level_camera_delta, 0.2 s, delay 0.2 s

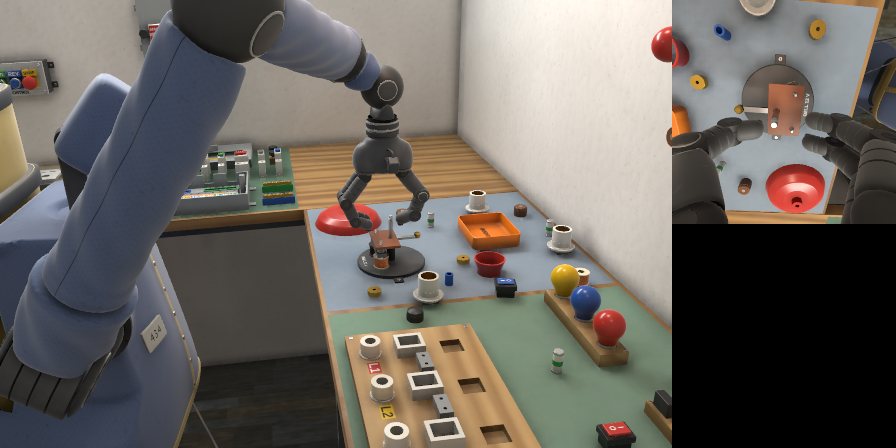R 70 492 1114, -1 100 -1, -99 -1 -12, 47, tips 0 -35 159, 15 34 160, -15 34 160. Base. Camera 571, -2 40 92, 100 4 0

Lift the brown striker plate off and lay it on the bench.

R500505501501500499499t500501501i500501500m500500500 B500500500
